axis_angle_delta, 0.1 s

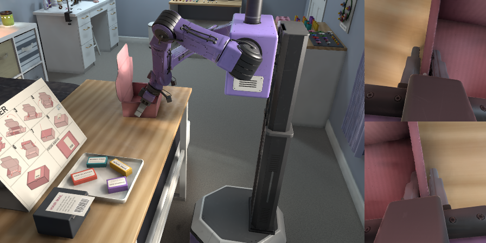R 541 -197 26, 54 -2 -84, 10 -99 9, 16. L 521 36 27, 51 15 -84, 10 -99 -11, 19. Base. Camera 90 1317 750, 15 -85 -50, -98 -18 1

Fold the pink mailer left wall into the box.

right position: 0.3 -0.1 -0.3; rotation: -0.84 -0.38 0.39 1.5; gripper: 1.0
left position: 0.3 0.0 -0.3; rotation: 0.59 -0.74 -0.31 1.6; gripper: 0.9
base: 0.0 0.0 0.0
